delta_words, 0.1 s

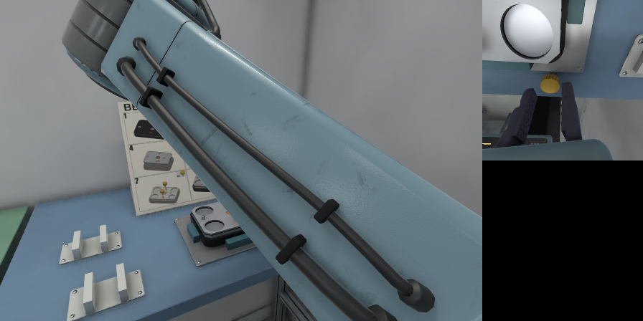R 98 309 482, -1 100 -1, 74 1 67, 34. Base. Camera 361, 0 34 94, 100 -1 0

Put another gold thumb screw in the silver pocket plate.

R down 14 near 1 tipaway 0 B500500500
